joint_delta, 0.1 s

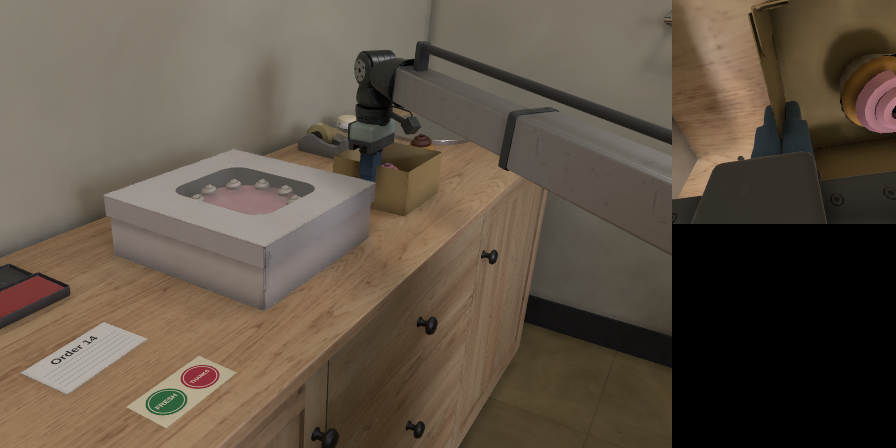R joints -15 94 259 259 0 -94 -30, 1030 269 53, 0 0 -100, 71 -71 0, 4. Camera -84 624 467, 89 -23 -40, -24 -97 4

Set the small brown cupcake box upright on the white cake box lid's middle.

R500505500500500496500496
